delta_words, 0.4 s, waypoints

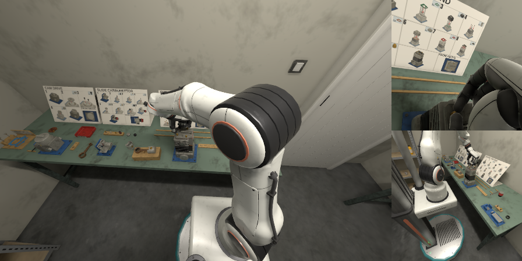R -100 601 520, -6 99 -8, 59 10 80, 0, tips 24 54 154, 26 78 157, 9 64 89, -15 61 80, -31 59 72. Base. Head 3 49. Camera 1634, 0 76 65, 100 0 0

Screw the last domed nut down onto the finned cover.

R left 1 down 3 tipaway 5 cw 38 tipright 9t501509496i502490494m500500500r500500500l501499501 B500500500
